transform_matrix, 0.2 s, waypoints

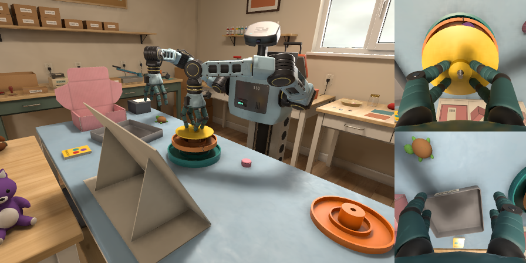R 482 -311 171, 0 0 -100, 0 100 0, 112, tips 19 -66 131, 19 66 131, -19 66 131, -19 -66 131. L 505 5 132, -1 0 -100, -2 100 0, 33, tips 19 23 131, 19 -25 131, -19 -25 131, -19 25 131. Base. Camera 1081 628 438, -64 -67 -37, -73 68 2
right matrix: -1.000 0.000 -0.001 0.482 0.000 1.000 0.001 -0.311 0.001 0.001 -1.000 0.171; gripper: 0.112; thumb: 0.019 -0.066 0.131; index: 0.019 0.066 0.131; middle: -0.019 0.066 0.131; ring: -0.019 -0.066 0.131
left matrix: -1.000 -0.023 -0.008 0.505 -0.023 1.000 0.004 0.005 0.008 0.004 -1.000 0.132; gripper: 0.033; thumb: 0.019 0.023 0.131; index: 0.019 -0.025 0.131; middle: -0.019 -0.025 0.131; ring: -0.019 0.025 0.131
base: 0.000 0.000 0.000

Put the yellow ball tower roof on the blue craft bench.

left matrix: -1.000 -0.023 -0.008 0.506 -0.023 1.000 0.003 0.005 0.008 0.004 -1.000 0.121; gripper: 0.024; thumb: 0.019 0.020 0.131; index: 0.019 -0.020 0.131; middle: -0.019 -0.019 0.131; ring: -0.019 0.020 0.131
